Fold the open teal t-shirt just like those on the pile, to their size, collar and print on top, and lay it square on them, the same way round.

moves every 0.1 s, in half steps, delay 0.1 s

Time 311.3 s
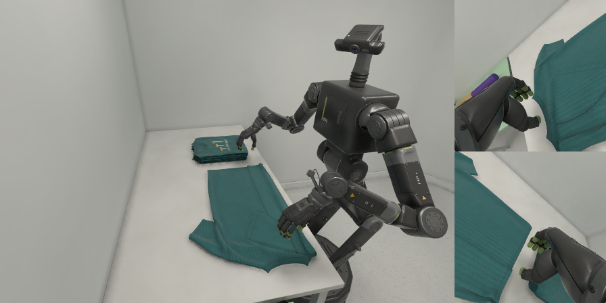C529 R525657551500600500402500480049t515515624i521579625m504579625r488580622l472581609e604639603 L554657403500600500598500520048t515485625i521422625m504422625r488421622l472419609e651634390

R465502493t500502500i500499500r500498500l500498500 L442500516
R458502491t501508499i500496500m500497500 L430500520
R452504491t500499500i500500501m499500500r500497500l500498500 L420502524502500499500
R447504490t500505500i500497500m500499500 L413502525
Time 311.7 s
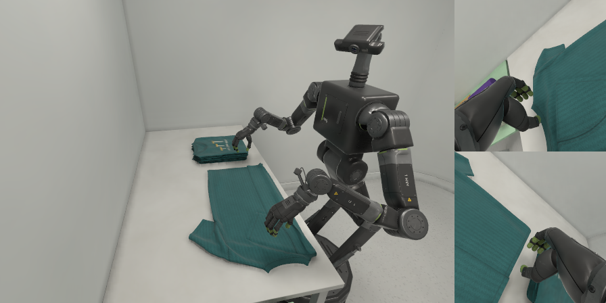C529 R517657549500600500402500480040t516522624i521575625m504577625r488577622l472579609e597640599 L540657407500600500598500520048t515484625i521422625m504422625r488421622l472419609e635638393

R446508489t499498501i500499500m500498500r500498500l500498500 L407504527
R446508489t500502500i500498500m500498500 L406504528
R446510489t500498500m500498500r500498500 L407506527
R446510489m500498500l500499500 L407506524
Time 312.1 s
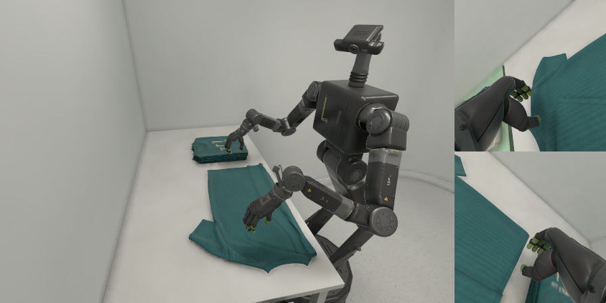C529 R505659547500600500402500480038t515522624i521574626m504575625r488575622l472577609e588640595 L522658412501600501598499520048t515484625i521422625m504422625r488421622l472419609e616639399

R446514489t500499500i500499500l500498500 L407508524i500501500m500501500r500501500
R446514489 L407510524
R446516489500500500500 L407512524
R446516489 L407512524
